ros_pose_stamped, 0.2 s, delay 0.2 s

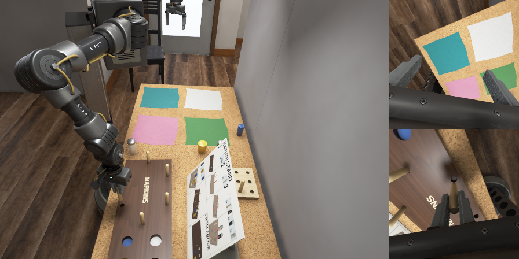R -98 -570 137, 0 0 -100, -82 58 0, 15. L 419 290 448, 0 0 -100, 57 -82 0, 110. Base. Camera -81 -1175 934, 32 69 -65, 92 -37 6
right_pose: {position: {x: -0.0978, y: -0.5696, z: 0.1366}, orientation: {x: -0.460, y: 0.888, z: 0.000, w: 0.003}}
right_gripper: {position: 0.0151}
left_pose: {position: {x: 0.4189, y: 0.2904, z: 0.4481}, orientation: {x: -0.954, y: -0.301, z: 0.000, w: 0.002}}
left_gripper: {position: 0.1100}
base: {forward: 0.0000, left: 0.0000, turn_left: 0.000}

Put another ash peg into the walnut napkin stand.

right_pose: {position: {x: -0.0989, y: -0.5709, z: 0.1105}, orientation: {x: -0.460, y: 0.888, z: 0.000, w: 0.000}}
right_gripper: {position: 0.0001}
left_pose: {position: {x: 0.4199, y: 0.2901, z: 0.4472}, orientation: {x: -0.953, y: -0.301, z: 0.000, w: 0.002}}
